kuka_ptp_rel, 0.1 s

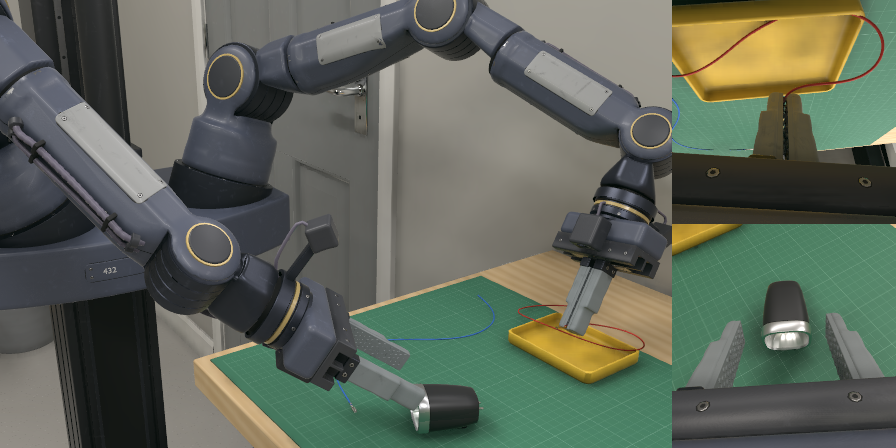R joints 0 63 11 80 64 22 59, 639 52 58, 39 74 -54, 88 -47 0, 62. L joints 21 62 2 45 15 74 58, 645 293 47, 10 -58 -81, 99 -6 16, 1. Torso joints 541. Camera 1141 -358 442, -78 52 -34, 56 83 0

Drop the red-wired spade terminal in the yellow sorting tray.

R: PTP_REL {A1 0.05, A2 -2.04, A3 -0.51, A4 1.40, A5 -0.41, A6 0.72, A7 0.85}
L: PTP_REL {A1 1.08, A2 0.10, A3 -0.20, A4 0.05, A5 0.26, A6 0.11, A7 0.11}
L: GRIP(0.1)
